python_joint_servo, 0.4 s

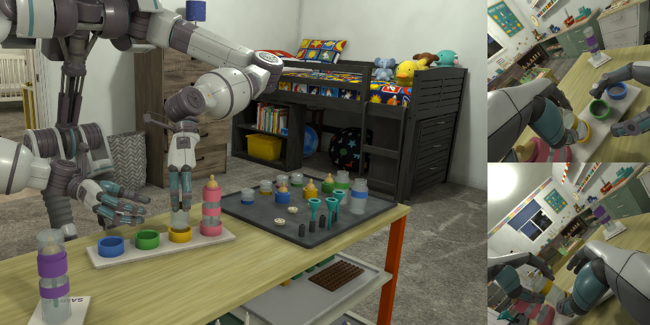R joints 36 56 -70 122 126 54 4, 556 -131 99, 64 73 -25, 75 -66 0, 73, tips 21 11 154, 30 104 155, 6 105 154. L joints 88 34 -93 113 37 -59 56, 619 -60 116, -1 0 -100, -82 57 0, 40, tips 22 -26 153, 30 -86 155, 5 -87 154. Torso joints 500. Base. Camera 1442 -705 509, -66 70 -27, 72 69 4
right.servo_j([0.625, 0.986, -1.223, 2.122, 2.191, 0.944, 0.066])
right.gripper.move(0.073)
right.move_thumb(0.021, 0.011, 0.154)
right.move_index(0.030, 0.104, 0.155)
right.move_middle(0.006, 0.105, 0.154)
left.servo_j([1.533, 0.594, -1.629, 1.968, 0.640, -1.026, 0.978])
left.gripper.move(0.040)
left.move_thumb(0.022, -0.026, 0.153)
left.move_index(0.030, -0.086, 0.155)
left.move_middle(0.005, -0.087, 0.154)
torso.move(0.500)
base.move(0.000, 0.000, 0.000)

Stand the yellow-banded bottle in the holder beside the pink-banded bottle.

right.servo_j([0.624, 0.985, -1.223, 2.121, 2.190, 0.944, 0.067])
left.servo_j([1.496, 0.585, -1.649, 1.931, 0.592, -0.990, 0.987])
left.gripper.move(0.025)
left.move_thumb(0.024, -0.051, 0.148)
left.move_index(0.030, -0.070, 0.151)
left.move_middle(0.006, -0.080, 0.152)
